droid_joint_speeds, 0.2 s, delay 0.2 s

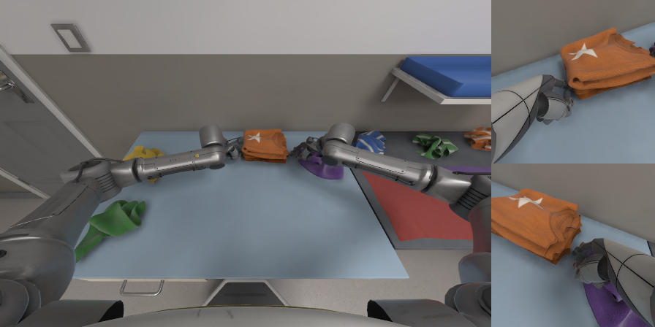R joints 44 62 -58 112 54 -57 69, 632 -237 782, -20 31 -93, 98 -1 -21, 0, tips 27 86 102, 31 119 131, 5 42 72, -11 40 63. L joints 54 39 -66 108 42 -68 89, 633 28 781, -19 -35 -92, -98 -1 21, 0, tips 27 -85 102, 31 -118 131, 6 -44 71, -11 -40 64. Torso joints 643. Base. Head 0 48. Camera 135 -1 1339, 67 0 -75, 0 -100 0

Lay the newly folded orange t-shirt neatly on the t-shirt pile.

[0.00, 0.01, 0.00, 0.00, 0.01, 0.00, 0.00, 1.00, 0.000, 0.000, 0.000, 0.000, 0.000, 0.000, 0.000, 0.000, 0.000, 0.000, 0.000, 0.000, 0.00, 0.01, 0.00, 0.01, 0.00, 0.00, 0.00, 1.00, 0.000, 0.000, 0.000, 0.000, 0.000, 0.000, 0.000, 0.000, 0.000, 0.000, 0.000, 0.000, 0.000, 0.000, 0.000, 0.00, 0.00, 0.00]
